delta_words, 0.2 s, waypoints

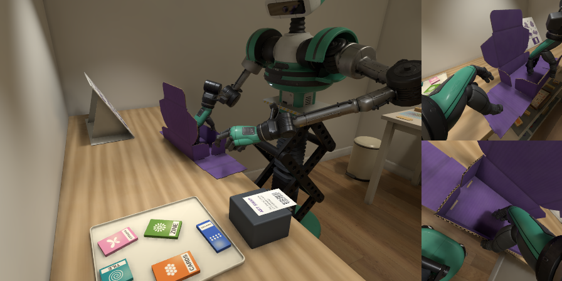R -13 439 1058, 29 94 17, -83 34 -46, 74, tips 19 15 126, 21 105 125, 4 105 125, -12 107 121, -28 103 103. L 71 382 840, -35 81 47, 93 34 11, 68, tips 15 -5 125, 23 -88 125, 6 -88 125, -10 -40 66, -21 -39 59. Base. Camera 475, 0 39 92, 100 -1 0

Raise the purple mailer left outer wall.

R right 1 down 8 away 1 tipaway 1 tipright 1 open 1t500501500i500502499m500505500r500500500l500501499 L right 13 down 4 away 10 tipnear 6 cw 2 tipleft 2 close 1t500501500i501500500m500500500r500499499l500500499 B500500500
